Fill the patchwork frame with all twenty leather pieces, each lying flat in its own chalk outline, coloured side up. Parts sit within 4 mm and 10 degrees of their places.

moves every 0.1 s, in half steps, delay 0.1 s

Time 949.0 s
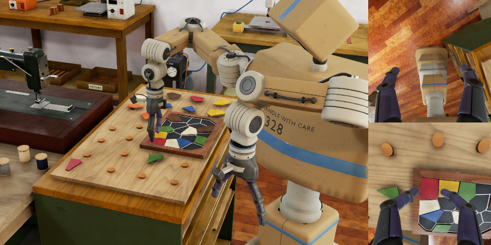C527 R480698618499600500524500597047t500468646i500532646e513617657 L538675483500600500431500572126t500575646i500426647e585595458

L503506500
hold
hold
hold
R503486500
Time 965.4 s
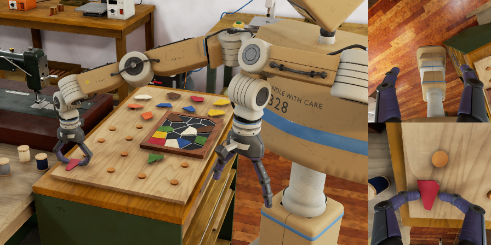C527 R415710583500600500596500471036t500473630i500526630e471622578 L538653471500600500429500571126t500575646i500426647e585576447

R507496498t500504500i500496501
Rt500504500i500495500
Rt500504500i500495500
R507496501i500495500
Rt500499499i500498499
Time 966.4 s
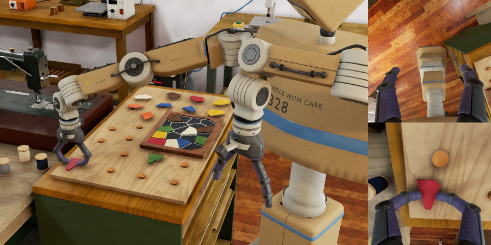C527 R415710583500600500596500471027t500476630i500520630e471623578 L538653471500600500429500571126t500575646i500426647e585576447

hold
hold
hold
Rt500501499
Rt500501500i500498500e499494504
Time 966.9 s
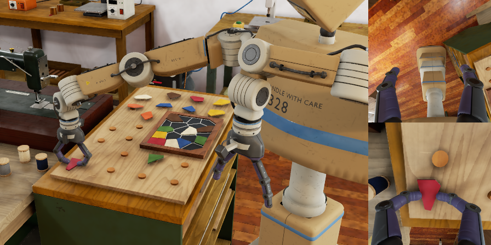C527 R415710583500600500596500471027t500477630i500520631e471623578 L538653471500600500429500571126t500575646i500426647e585576447

Re499488513
Re496486513
R507492501
Ri500499499
R508490500
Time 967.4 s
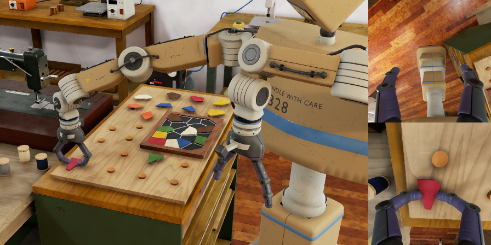C527 R415710583500600500596500471027t500477630i500520631e470620580 L538653471500600500429500571126t500575646i500426647e585576447

R508488500
R507484501
R507480501e500498494
R508476500
R510476501499504501500
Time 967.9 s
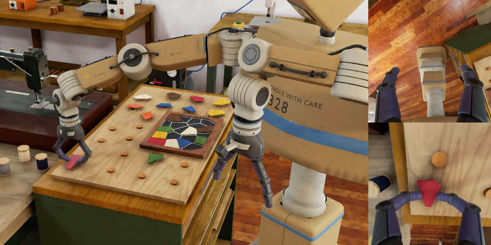C527 R415707583500600500596500471027t500477630i500520631e470618581 L538653471500600500429500571126t500575646i500426647e585576447

R523472511500518500500
R539470523500536500500
R561474535499558499500
R576478544499576499500
R582488550500586500500
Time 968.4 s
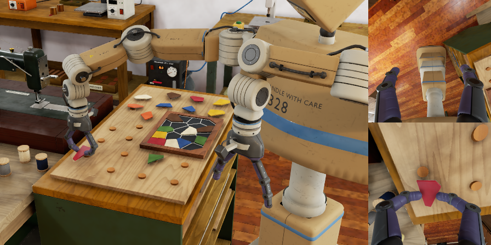C527 R423701588499600499581500441026t500477630i500520631e471610598 L538653471500600500429500571126t500575646i500426647e585576447

R585494550501592499500
R587498551500594497500
R588498552499596499500
R588498555499596499500
R585498552497594497500
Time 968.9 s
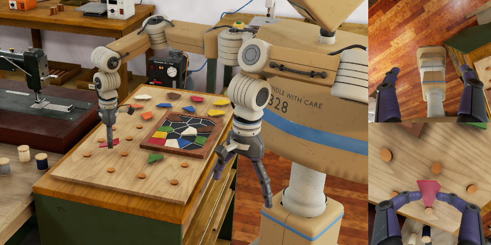C527 R445700603499600501508501400026t500477630i500520631e485608626 L538653471500600500429500571126t500575646i500426647e585576446

R584498551497594497500e564500560 Le496502504
R584498551499594499500i500499500e568504556
R588498552499596499500e574506553
R585498552499594499500e575492546
R585498555499596499500e579486541
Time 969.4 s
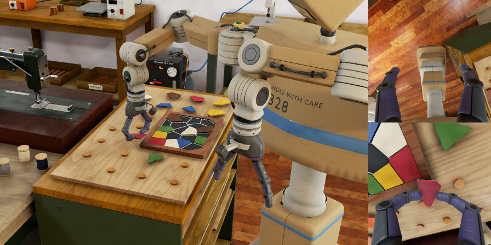C527 R466700617499600500429499429026t500477630i500520631e504607643 L538653471500600500429500571126t500575646i500426647e584576446

R585498555499596499500e585490535
R584498554499594499500e589498528
R584498554499596499500e590500521
R584498554500596500500e587484516
R579498550500590500500e580478509
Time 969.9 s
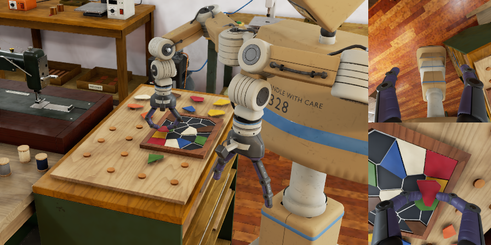C527 R489701632499600499401499511026t500477630i500520631e528605653 L538653471500600500429500571126t500575646i500426647e584576447

R572500546500580497500e572490505
R562506539499570499500e562492501
R542510526500548500500e531482499
R525506515501526499500e508480500
R513502507500512500500e496488499
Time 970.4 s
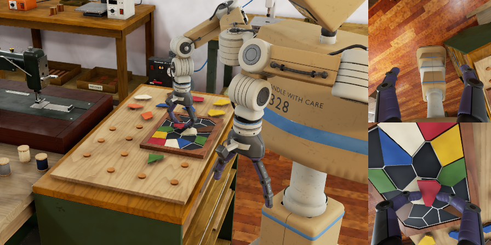C527 R504702642500600500425500566026t500477630i500520631e546601654 L538653471500600500429500571126t500575646i500426647e584576447

hold
hold
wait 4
R500498500
R497500500
hold
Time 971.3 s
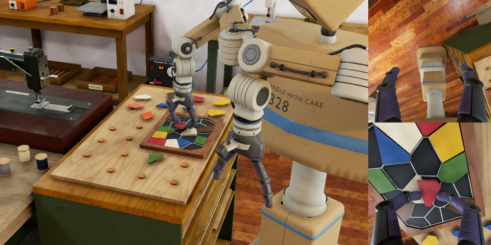C527 R504703642500600499427500568026t500477630i500520631e545599654 L538653471500600500429500571126t500575646i500426647e584576447

hold
hold
R501502501
R497508503
R497508503
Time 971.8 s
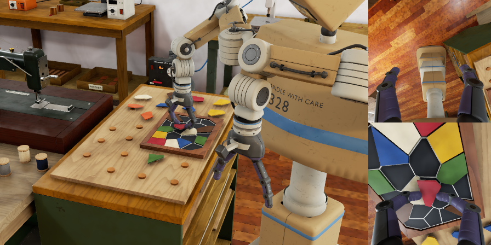C527 R503704642500600499427500568026t500477630i500520631e545600654 L538653471500600500429500571126t500575646i500426647e584576447

R501506501
R503502500
hold
R503498500
hold
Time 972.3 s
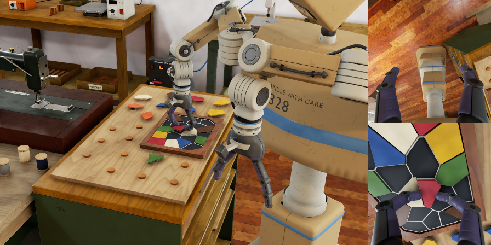C527 R503706643500600499427500568026t500477630i500520631e544601654 L538653471500600500429500571126t500575646i500426647e584576447

hold
hold
R504498498
hold
hold
hold
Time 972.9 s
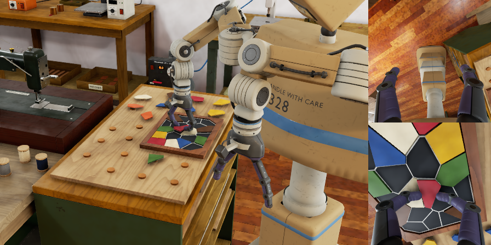C527 R503706642500600499427500568026t500477630i500520631e544601654 L538653471500600500429500571126t500575646i500426647e584576447

R504498501
hold
hold
R503496500
hold
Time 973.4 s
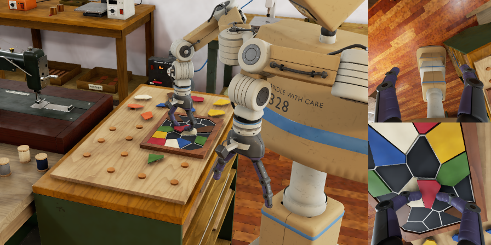C527 R503706643500600499427500568026t500477630i500520631e544601654 L538653471500600500429500571126t500575646i500426647e584576447

hold
hold
Ri500499500
Rt500499500i500501500
Rt500496500i500504500
hold
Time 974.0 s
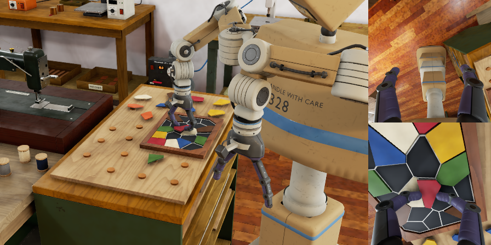C527 R503706643500600499427500568027t500477630i500521631e544601654 L538653471500600500429500571126t500575646i500426647e584576447

Rt500499500
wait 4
R503496500
R503494500
R503488500500496500500
R503474500500486500500e491474497
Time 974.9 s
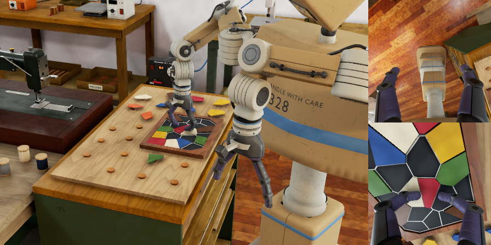C527 R503706643500600499427500568033t500475630i500524631e544601654 L538653471500600500429500571126t500575646i500426647e584576447

R503458500501474501500e491452495
R504440498501458501500
R504428498501448499500
R504442498501458499500
R503462500500474500500
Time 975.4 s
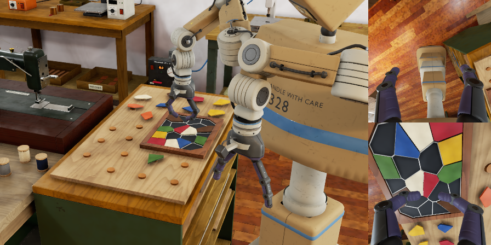C527 R504694643500600501411499545033t500475630i500524631e544589652 L538653471500600500429500571126t500575646i500426647e584576447

R503482500
R501492501500496500500
hold
hold
hold
